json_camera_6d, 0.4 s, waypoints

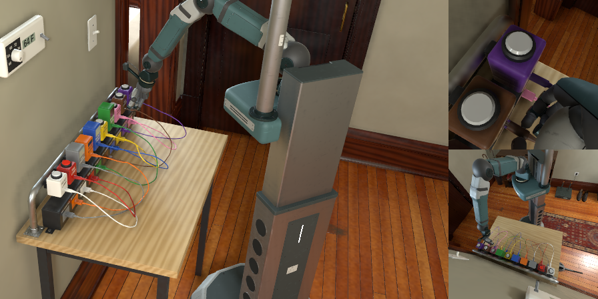R -371 -147 2128, -50 86 1, 11 4 99, 7, tips 18 31 106, 18 63 108, 7 44 74. Base. Camera 1216, 11 -83 -55
{"arm": {"position": [-0.371, -0.147, 2.128], "rotation": [-0.859, -0.500, 0.114, 0.106, 0.045, 0.993], "gripper": 0.007, "thumb": [0.018, 0.031, 0.106], "index": [0.018, 0.063, 0.108], "middle": [0.007, 0.044, 0.074]}, "base": [0.000, 0.000, 0.000]}

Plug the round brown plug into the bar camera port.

{"arm": {"position": [-0.371, -0.148, 2.127], "rotation": [-0.859, -0.500, 0.114, 0.106, 0.044, 0.993], "gripper": 0.000, "thumb": [0.018, 0.036, 0.106], "index": [0.019, 0.057, 0.108], "middle": [0.007, 0.044, 0.074]}, "base": [0.000, 0.000, 0.001]}
